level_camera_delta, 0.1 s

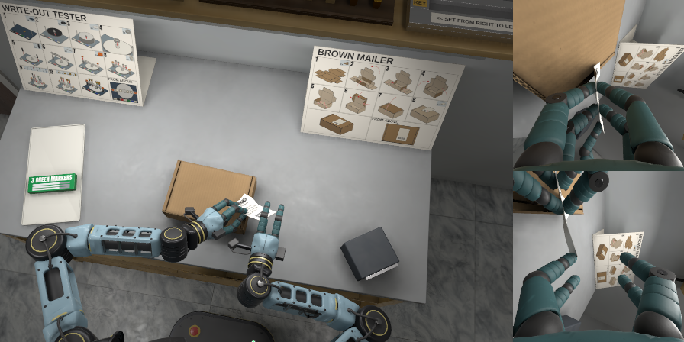R 23 1170 287, 22 38 90, 9 -93 37, 58, tips 19 -37 131, 19 37 131, -19 37 131, -19 -36 131. L -72 1222 317, 70 49 52, 13 -80 58, 0, tips 19 4 131, 19 -8 131, -19 -5 130, -19 7 130. Base. Camera 2165, -2 94 33, 100 2 0

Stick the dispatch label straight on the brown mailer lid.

R500500500500500500501t500500500i500500500m500500500r500500500 L491493506t500493497i500511494m500511494r500489495 B500500500
